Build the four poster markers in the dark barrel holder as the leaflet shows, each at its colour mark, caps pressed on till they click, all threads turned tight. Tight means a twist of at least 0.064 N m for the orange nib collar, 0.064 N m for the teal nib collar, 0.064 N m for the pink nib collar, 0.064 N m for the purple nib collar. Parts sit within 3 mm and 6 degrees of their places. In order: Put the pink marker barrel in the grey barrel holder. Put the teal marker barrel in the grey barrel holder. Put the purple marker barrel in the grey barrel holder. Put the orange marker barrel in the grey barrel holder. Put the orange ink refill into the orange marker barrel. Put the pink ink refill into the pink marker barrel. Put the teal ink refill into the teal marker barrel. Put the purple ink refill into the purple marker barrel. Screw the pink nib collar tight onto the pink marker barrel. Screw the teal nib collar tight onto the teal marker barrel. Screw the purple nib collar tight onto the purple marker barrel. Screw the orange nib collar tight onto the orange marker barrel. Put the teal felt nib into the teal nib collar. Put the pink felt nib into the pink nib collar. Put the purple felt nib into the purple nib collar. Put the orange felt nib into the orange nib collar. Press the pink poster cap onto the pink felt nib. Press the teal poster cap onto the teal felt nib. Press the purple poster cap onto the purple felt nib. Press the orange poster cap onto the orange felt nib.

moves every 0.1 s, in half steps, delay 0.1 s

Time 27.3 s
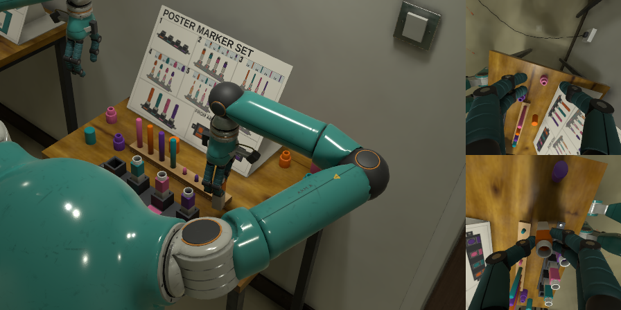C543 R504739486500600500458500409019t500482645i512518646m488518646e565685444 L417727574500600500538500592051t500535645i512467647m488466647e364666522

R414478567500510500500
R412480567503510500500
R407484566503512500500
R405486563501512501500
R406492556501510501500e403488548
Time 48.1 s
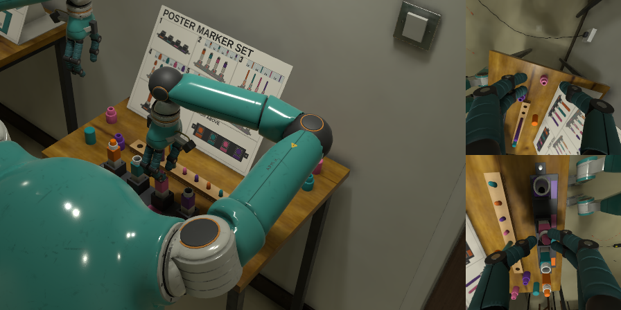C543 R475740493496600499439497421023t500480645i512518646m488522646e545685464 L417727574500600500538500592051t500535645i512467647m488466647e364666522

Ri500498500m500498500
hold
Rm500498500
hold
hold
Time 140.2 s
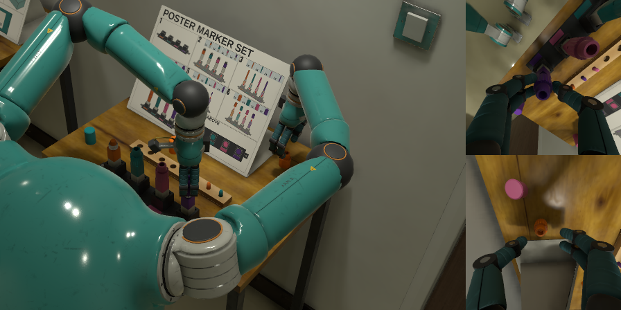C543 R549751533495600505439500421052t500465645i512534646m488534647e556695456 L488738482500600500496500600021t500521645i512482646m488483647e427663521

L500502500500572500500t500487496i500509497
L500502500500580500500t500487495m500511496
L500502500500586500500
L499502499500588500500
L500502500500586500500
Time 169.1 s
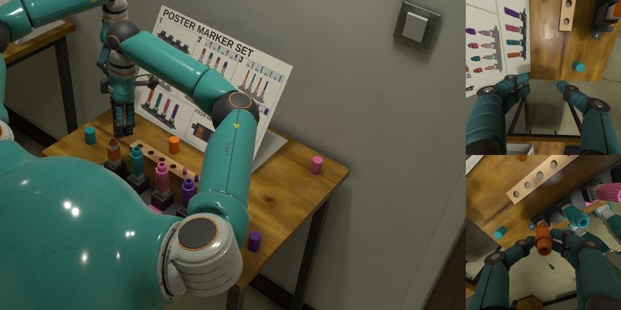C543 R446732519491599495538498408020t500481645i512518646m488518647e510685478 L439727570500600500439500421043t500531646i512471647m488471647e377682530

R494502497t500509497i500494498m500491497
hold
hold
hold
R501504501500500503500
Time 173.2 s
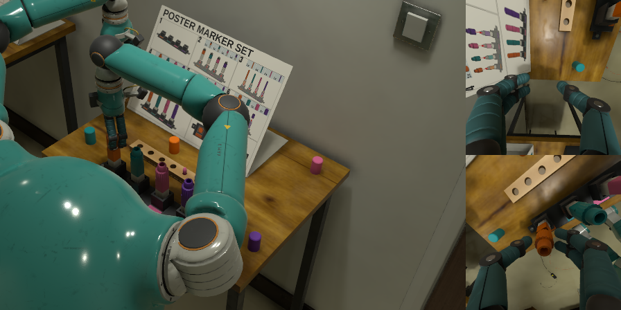C543 R444738518499600500538500408035t500473646i512525646m488525646e506687478 L439727570500600500439500421043t500531646i512471647m488471647e377682530

R500500500
hold
Rt500505500i500495500m500496500
hold
Rt500505500m500496500
Rt500505500i500495500m500496500
Rt500505500i500495500m500496500
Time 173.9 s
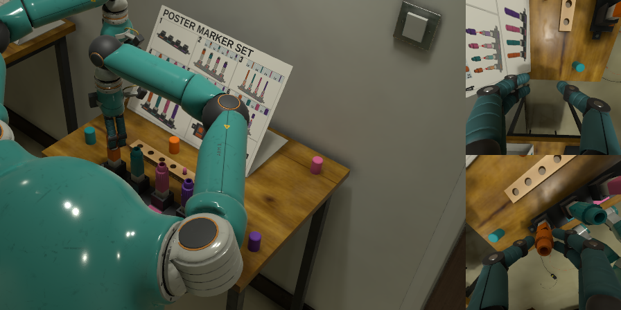C543 R444739518499600500538500408027t500478646i512521646m488522646e506687478 L439727570500600500439500421043t500531646i512471647m488471647e377682530

Rt500501500m500499500
Rt500502499i500499500
Rt500507497i500496498m500495498
Rt500513495i500493497m500492497
Rt500514495i500491497m500490497
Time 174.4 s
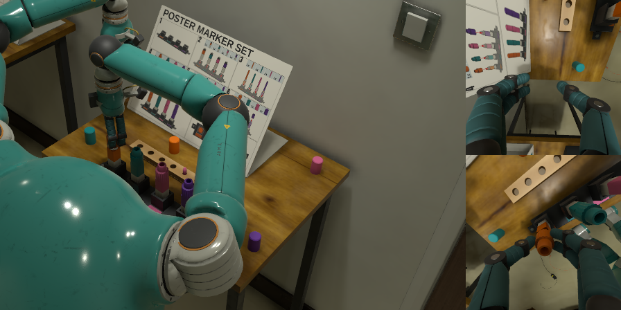C543 R444739518499600500538500408022t500481645i512518646m488520646e506687478 L439727570500600500439500421043t500531646i512471647m488471647e377682530

Ri500491497
hold
hold
Rm500490497
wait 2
R500500500500506500500
R500502500500520500500
R500502500500538500500
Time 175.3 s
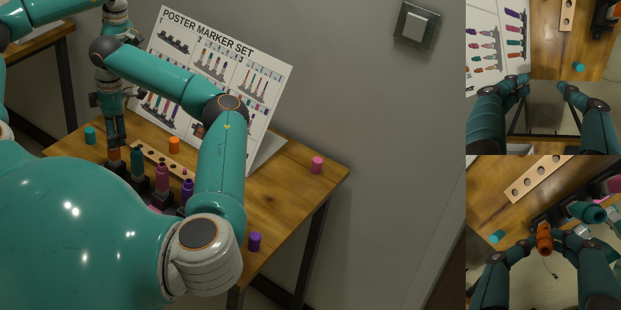C543 R444739518499600500535500406020t500482645i512518646m488520646e506687478 L439727570500600500439500421043t500531646i512471647m488471647e377682530

R500502500500558500500
R501504501500574500500
R503504500500582500500
R501502499500586500500
R501502499500586500500
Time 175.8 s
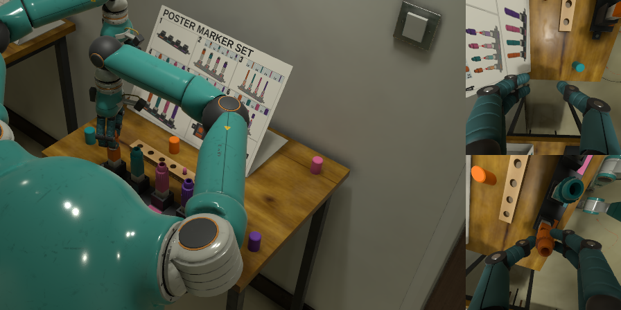C543 R444739518500600500471500404020t500482645i512518646m488520646e506688478 L439726569500600500439500421043t500531646i512471647m488471647e377682530

R500502500500586500500
R501502501500586500500
R503502500500588503500
R501502499500588503500
R500502500500586500500
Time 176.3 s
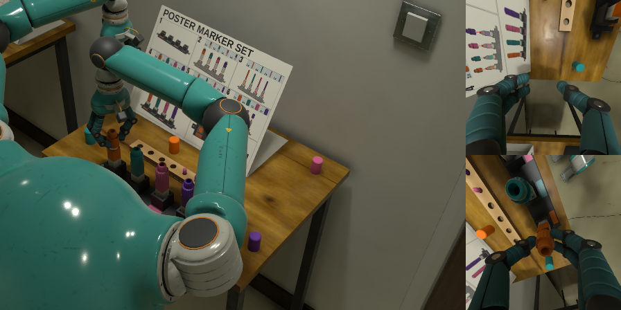C543 R444739517499600500410499457020t500482645i512518646m488520646e507690478 L439727570500600500439500421043t500531646i512471647m488471647e377682530

R500502500500586500500
R500502500500588500500
R501502499500588500500
R501502499499588501500
R501502501499588501500
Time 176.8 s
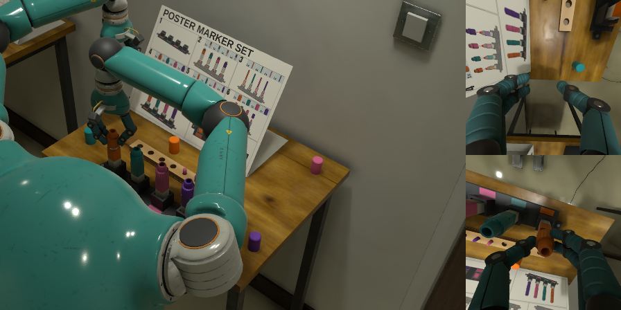C543 R444739517500600501408499538020t500482645i512518646m488520646e506691478 L439727570500600500439500421043t500531646i512471647m488471647e377682530

R500502500500586500500
R500502500500586500500
R500502500500586500500
R500502500500588500500
R499502501499588501500
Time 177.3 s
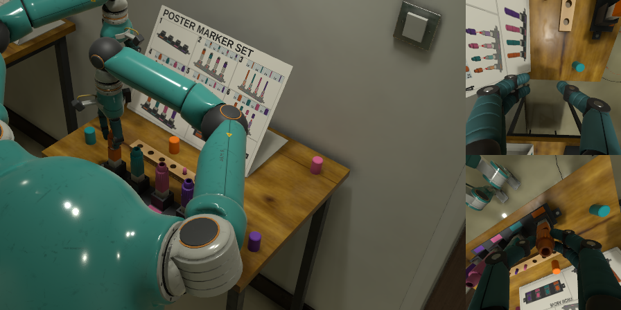C543 R444739517500600500466499594020t500482645i512518646m488520646e506694478 L439727570500600500439500421043t500531646i512471647m488471647e377682530

R499502501499588501500
R499502499500588500500
R500502500500588500500
R499502501500588500500
R499502501500588500500
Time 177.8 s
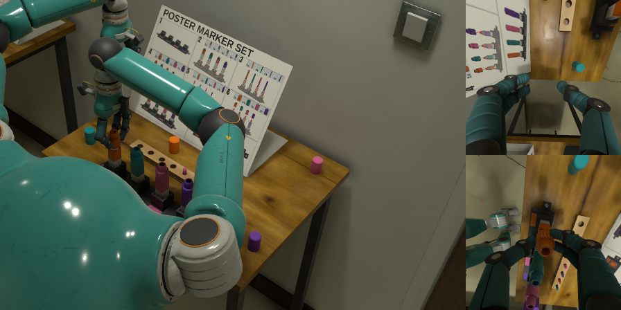C543 R443739517500600500547500588020t500482645i512518646m488520646e505696478 L439726570500600500439500421043t500531646i512471647m488471647e377682530

R500502500500588500500
R501502501500586500500
R499502501500586500500
R499502501500588500500
R501502501500582500500
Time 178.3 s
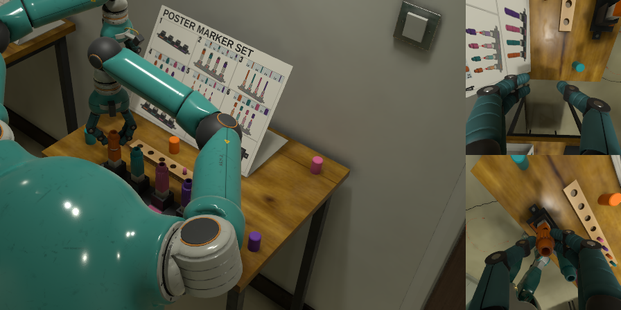C543 R443739517500600500597500524020t500482645i512518646m488520646e503699478 L439727570500600500439500421043t500531646i512471647m488471647e377682530

R501502501500572500500
R500500500500550500500
R500500500500522500500
hold
hold
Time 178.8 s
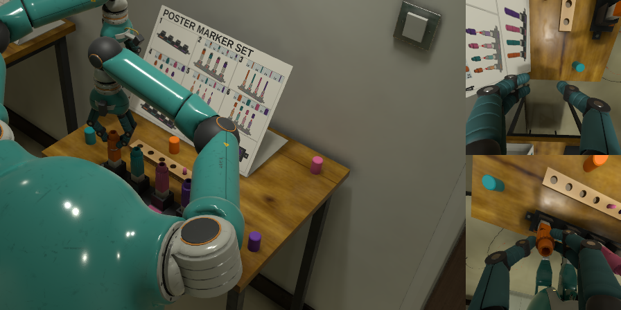C543 R443739518500600500597500478020t500482645i512518646m488520646e502701478 L439727570500600500439500421043t500531646i512471647m488471647e377682530

R500500500500498500500t500508497i500493498m500493498e506492500
R500500500500496500500t500502499i500498499m500498499e507486501
R500502500500494500500t500499500i500501500m500501500e508486500
R500502500500488500500t500498500i500502500m500502500e506486500
R500500500500462500500t500497500i500504500m500504500e508482500
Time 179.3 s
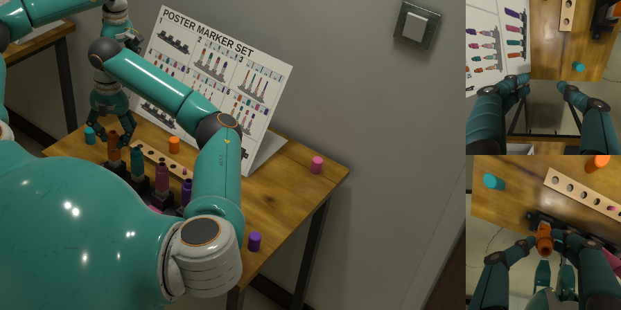C543 R443739518500600500598500481023t500480645i512519646m488521646e504699478 L439726570500600500439500421043t500531646i512471647m488471647e377682530

R500500500500432500500t500495500i500505500m500505500e510474501
R500500497500410500500t500495500
R500498497500398500500m500501500
R501500499500392500500e503490500
R501500499501392499500i500501500
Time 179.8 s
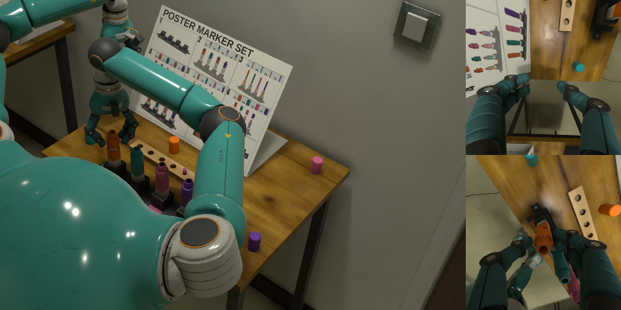C543 R443739517500600500584500554034t500474645i512524646m488525646e505695478 L439726570500600500439500421043t500531646i512471647m488471647e377682530

R500500500501392499500
R500502500500392500500
R503500500500392500500
R503500500501392499500
R503500500501392499500e506490500
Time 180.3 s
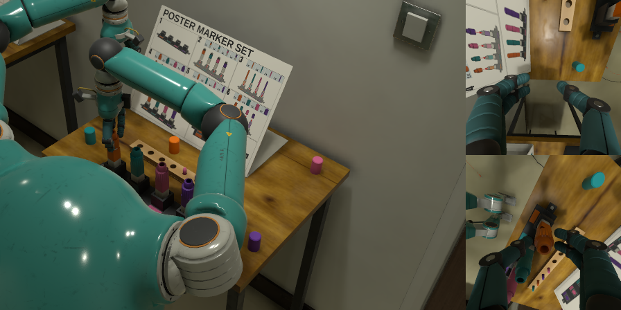C543 R444740517499600500496500600034t500474645i512525646m488525646e506693478 L439727570500600500439500421043t500531646i512471647m488471647e377682530

R501500501500390497500
R501498501499392499500
R500500500500390500500
R501500501500392500500
R501500501501392499500e499492501
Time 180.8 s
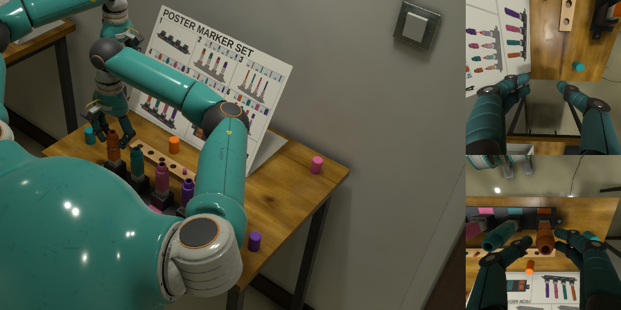C543 R444739517500600500412499547034t500474645i512525646m488525646e506692478 L439726570500600500439500421043t500531646i512471647m488471647e377682530

R500500503501392499500
R500500503500392500500
R499500501499392499500
R499500501501392499500e496494501
R499500501501390499500
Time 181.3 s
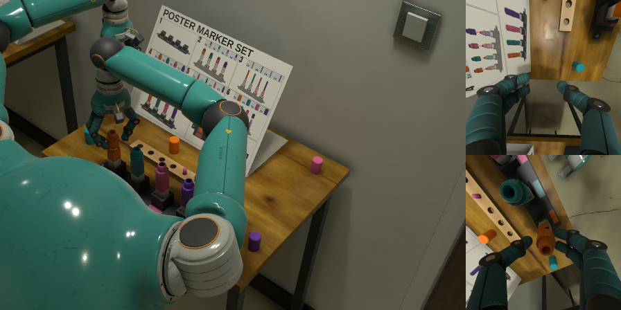C543 R444739518500600500415500448034t500474645i512525646m488525646e506691478 L439727570500600500439500421043t500531646i512471647m488471647e377682530

R500500500501390499500
R497500500500392500500
R499500501500394500500e500492500
R500500500501410499500
R500500500501430499500
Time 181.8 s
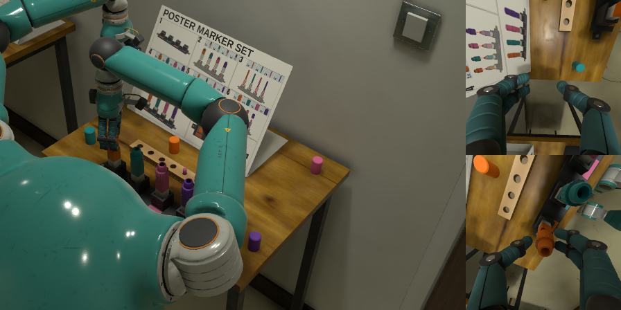C543 R444739518499600500499500400034t500474645i512525646m488525646e506690478 L439727570500600500439500421043t500531646i512471647m488471647e377682530

R499500499500460500500
hold
hold
hold
R500502500500502500500t500505500i500496500m500496500
R500502500500506500500
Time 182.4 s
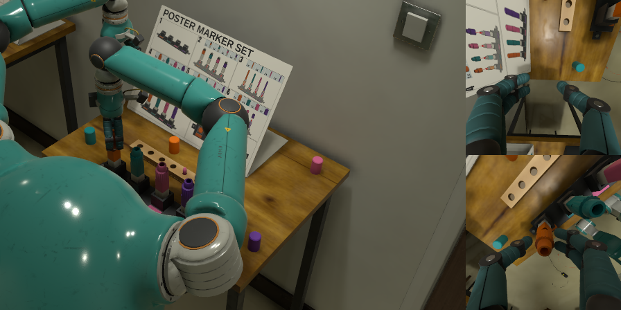C543 R444739518499600501524501403034t500474645i512525646m488525646e506690478 L439727570500600500439500421043t500531646i512471647m488471647e377682530

R500500500500514500500i500496500m500496500
R500500500500526500500t500505500i500496500m500496500
R501500501500548500500i500496500m500496500
R501500501500570500500t500499500i500496500m500501500
R501500499499588501500t500501500i500501500m500499500
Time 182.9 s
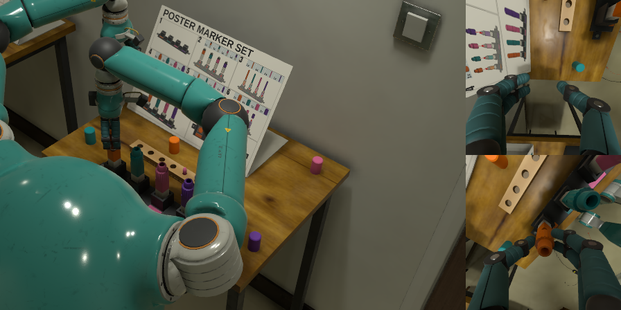C543 R444740518500600501501501400024t500480646i512520646m488521647e506690478 L439727570500600500439500421043t500531646i512471647m488471647e377682530

R501500499499600501500t500506498i500497499m500496499e503498500
R503500500500606500500t500511496i500494498m500492498
R501500501500608500500t500514495i500490497m500489497
R500500500499608501500t500512496
R501500499499606501500i500490497m500489497e504500499
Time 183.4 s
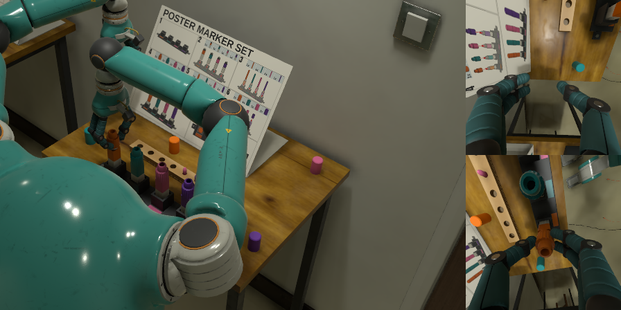C543 R444740518500600500420500440021t500482645i512518646m488521647e506691478 L439727570500600500439500421043t500531646i512471647m488471647e377682530

R500500497500606500500
R500500497500608500500i500491497
R499500499499608501500
R500500500499606501500
R499500499500606500500e501498499
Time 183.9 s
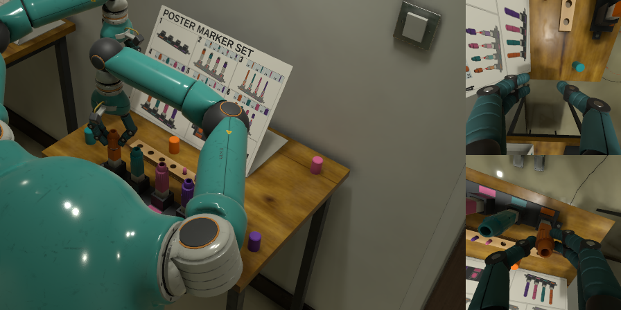C543 R444740517500600500407500538020t500482645i512518646m488520647e506692478 L439727570500600500439500421043t500531646i512471647m488471647e377682530

R499500499500606500500
R500500500501606501500
R500502500501606501500
R497500500499608501500e497504500
R497500500499608501500
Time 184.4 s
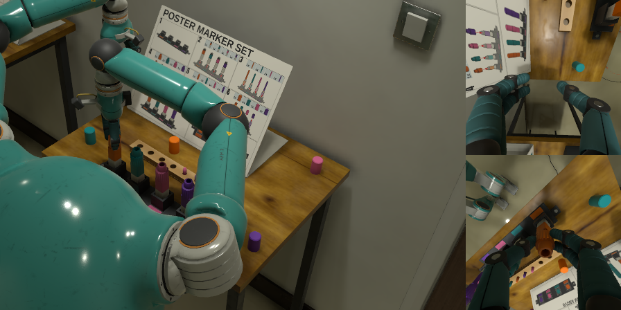C543 R444740517500600501483499599020t500482645i512518646m488520647e506693478 L439727570500600500439500421043t500531646i512471647m488471647e377682530

R499500501500606500500
R499500501500606500500e497502500
R499500501500608500500
R500500500500608500500
R500500500501608501500
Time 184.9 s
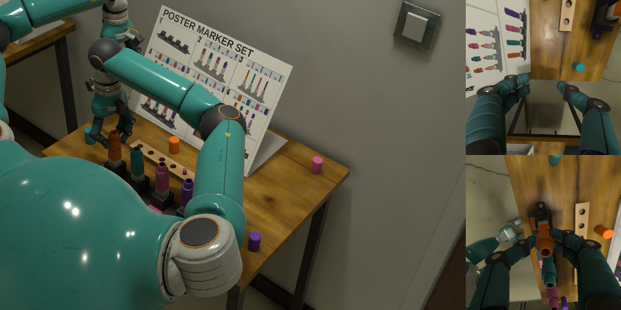C543 R443740517500600500575500566020t500482645i512518646m488520647e505694478 L439727570500600500439500421043t500531646i512471647m488471647e377682530

R499500501501604501500e500502500
R500502503500588500500
R501500501500570500500
R500500500500538500500
R500500500500512500500
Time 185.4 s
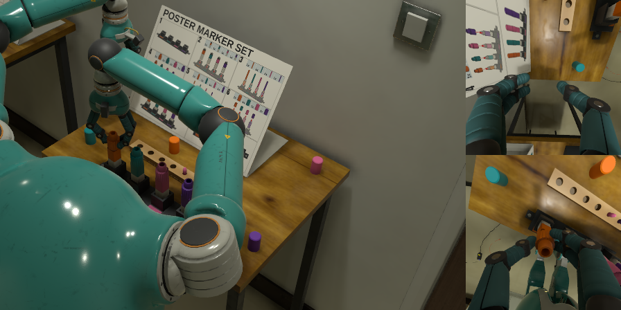C543 R443740518500600501599500484020t500482645i512518646m488520647e505696478 L439727570500600500439500421043t500531646i512471647m488471647e377682530

hold
hold
R500500500500498500500t500506498i500496499m500494498
R500500500500496500500t500501500i500499500m500499500
R500500500500494500500t500498500i500501500m500502500
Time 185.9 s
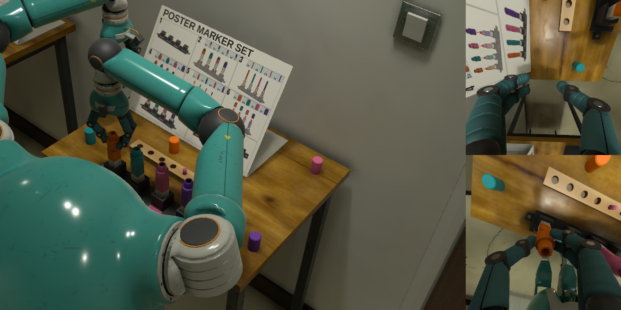C543 R443740518500600501598500479021t500481645i512518646m488520647e505696478 L439727570500600500439500421043t500531646i512471647m488471647e377682530

R500500500500488500500t500497500i500503500m500503500
R501500499500462500500t500497500i500504500m500504500
R501500499500434500500t500495500i500505500m500505500
R500500500501412499500i500504500m500502500e501490501
R500500500501398499500
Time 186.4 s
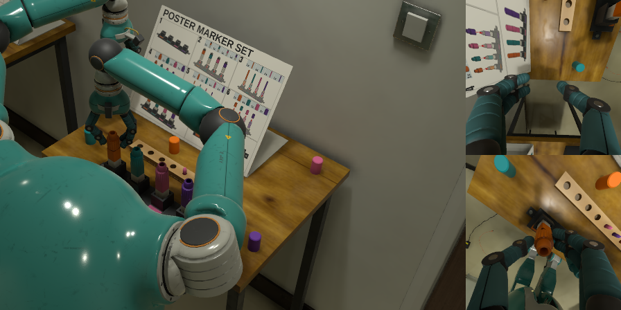C543 R443740517499600500599501517031t500476646i512523647m488525647e505696478 L439727570500600500439500421043t500531646i512471647m488471647e377682530

R500500497499392499500
R500500497499390499500i500501500
R501500499500392500500e507490499
R503500500500390500500
R503500500501390499500
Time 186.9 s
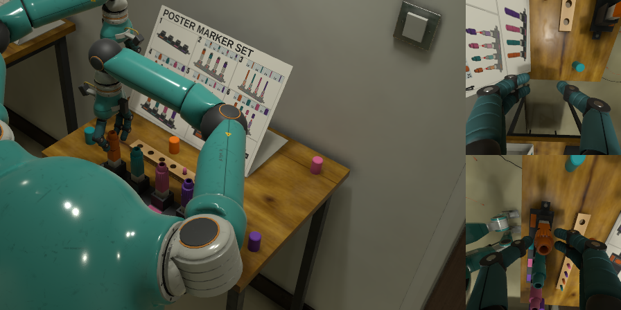C543 R444740517500600500536500593034t500474646i512525647m488526647e506693478 L439726570500600500439500421043t500531646i512471647m488471647e377682530

R500500500501390499500
R500500500500390500500
R501500501500392500500
R501500501500392500500e503490500
R501500501501390499500
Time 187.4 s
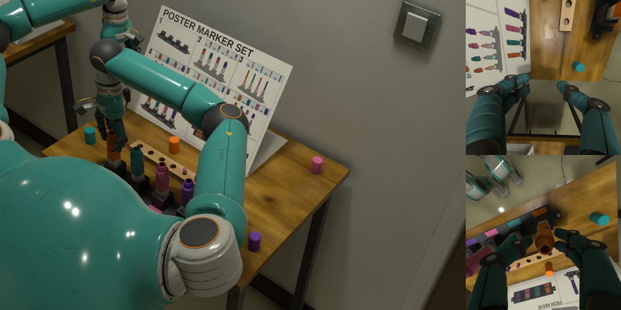C543 R444740517499600500438499578034t500474646i512525647m488525647e506693478 L439727570500600500439500421043t500531646i512471647m488471647e377682530

R501500501501390499500
R501500501499390499500
R501500501499390499500
R499500501501392499500
R499500501501390499500e500492500
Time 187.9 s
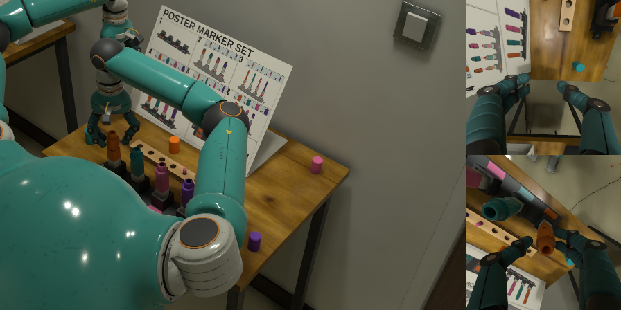C543 R444740518500600500401500485034t500474646i512525647m488525647e506692478 L439727570500600500439500421043t500531646i512471647m488471647e377682530

R499500501501390499500
R500500503500390500500
R499500501500392500500
R499500501501390499500e501492499
R497500500501394499500
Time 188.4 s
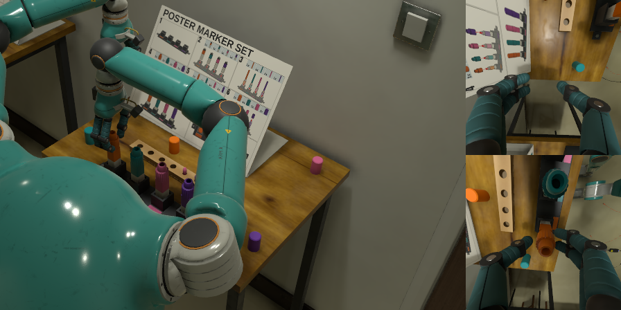C543 R444740518499600500463500407034t500474646i512525647m488525647e506691478 L439726570500600500439500421043t500531646i512471647m488471647e377682530

R499500499501408499500
R499500499499430499500
R501498501500462500500
R500500500500488500500
hold
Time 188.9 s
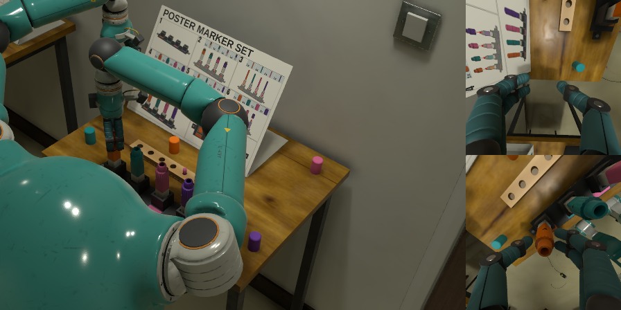C543 R444740518500600500526501403034t500474646i512525647m488525647e506690478 L439727570500600500439500421043t500531646i512471647m488471647e377682530

hold
R500500500500502500500t500504500i500496500m500495500
R500500500500506500500t500505500i500495500m500494500
R500500500500514500500t500505500i500495500m500494500
R500500500500526500500t500505500i500495500m500494500
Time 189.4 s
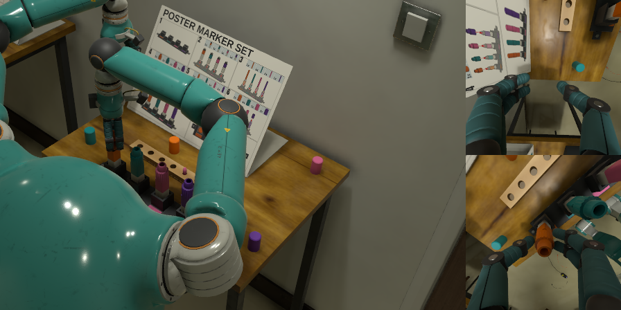C543 R444740518500600500523500403027t500478646i512522647m488521647e506690478 L439727570500600500439500421043t500531646i512471647m488471647e377682530

R501500501500548500500t500502500i500495500m500497500
R501500501500570500500t500499500i500495500m500499499
R501500501501588501500t500502500i500499500m500497499e503498500
R501502499501600501500t500508498i500497499m500493498
R501502499499608501500t500513495i500494497m500490497
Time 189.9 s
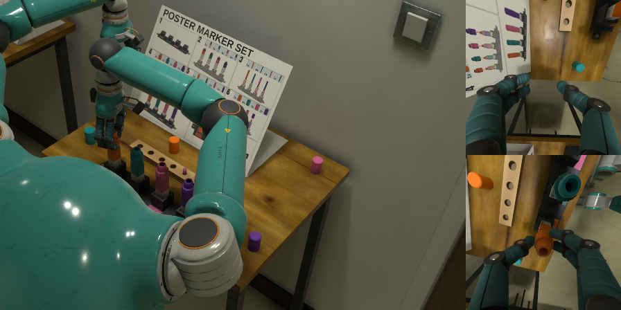C543 R444740518500600501462501408023t500479646i512518647m488520647e506690478 L439726570500600500439500421043t500531646i512471647m488471647e377682530

R501500499499608501500t500515494i500491496m500488496e499500501
R501500499499608501500
R501500499500608500500t500513495i500490497
R501500499500608500500
R499500499499608501500m500488496e500500500
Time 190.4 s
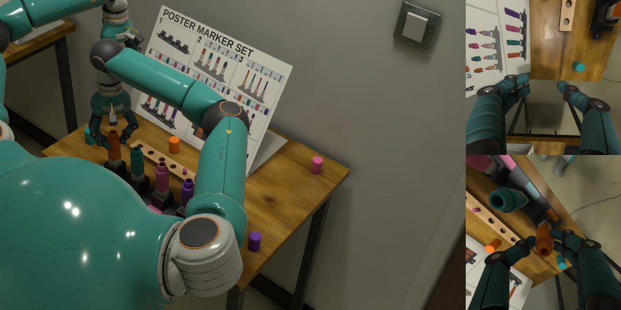C543 R444740517500600500401500485020t500481645i512518646m488519647e506691478 L439727570500600500439500421043t500531646i512471647m488471647e377682530

R500500500499608501500
R501500499500608500500
R499500499500606500500
R499500499501606501500e499498501
R499500499501608501500
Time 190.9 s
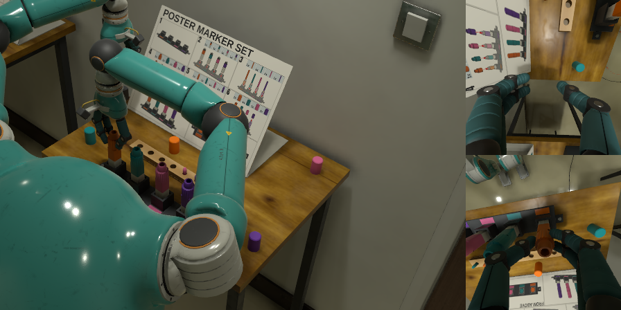C543 R444740517500600500436500577020t500481645i512517646m488519647e506692478 L439727570500600500439500421043t500531646i512471647m488471647e377682530

R500500500499608501500
R497502500499608501500
R497502500500608500500
R499500501500608500500e497502500
R499500501500606500500
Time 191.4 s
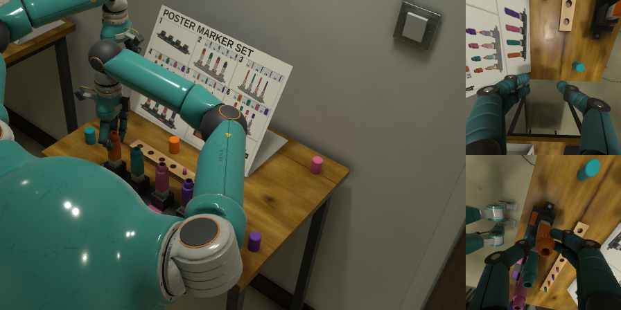C543 R443741517500600500533500594020t500481645i512517646m488519647e506694478 L439727570500600500439500421043t500531646i512471647m488471647e377682530

R499500501501608501500
R499500501501606501500e500504500
R500500500499608501500
R501500501499606501500
R500500503500588500500
